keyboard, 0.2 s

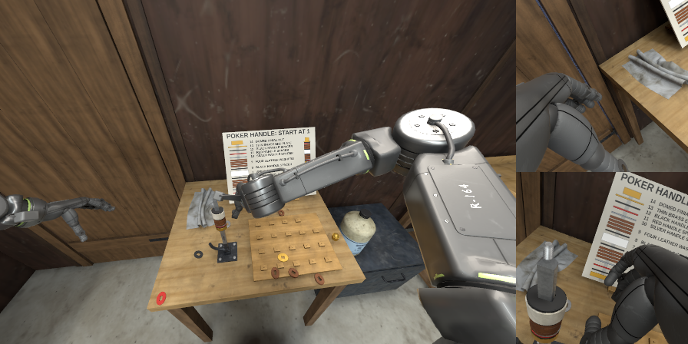R -69 395 334, -39 92 4, 2 -3 100, 25, tips 13 13 91, 13 65 92, 6 37 62, -8 34 54, -18 34 47. L -457 419 296, 34 94 -2, -5 0 -100, 81, tips 13 10 103, 18 -89 104, 3 -90 105, -11 -90 102, -24 -88 86. Base. Camera 621, 0 62 78, 100 0 0

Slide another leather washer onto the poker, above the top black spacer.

R> d18 f19 w34 k1 e11 l1 x1 ring 0 -1 1 little 0 -1 2
